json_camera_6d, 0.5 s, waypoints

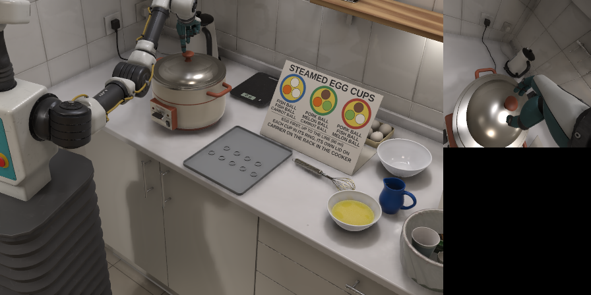R -129 -362 2072, -1 81 59, 4 -59 81, 54, tips 15 12 125, 24 82 126, 6 82 126, -10 41 65, -22 40 58. Base. Camera 1236, 0 -81 -59
{"arm": {"position": [-0.129, -0.362, 2.072], "rotation": [-0.999, -0.028, 0.030, 0.041, -0.592, 0.805], "gripper": 0.054, "thumb": [0.015, 0.012, 0.125], "index": [0.024, 0.082, 0.126], "middle": [0.006, 0.082, 0.126], "ring": [-0.010, 0.041, 0.065], "little": [-0.022, 0.040, 0.058]}, "base": [0.000, 0.000, 0.000]}

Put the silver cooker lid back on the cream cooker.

{"arm": {"position": [-0.166, -0.352, 2.016], "rotation": [-0.999, -0.033, 0.036, 0.048, -0.589, 0.807], "gripper": 0.055, "thumb": [0.015, 0.012, 0.125], "index": [0.024, 0.081, 0.126], "middle": [0.006, 0.082, 0.126], "ring": [-0.010, 0.040, 0.066], "little": [-0.021, 0.039, 0.060]}, "base": [0.000, 0.000, 0.000]}
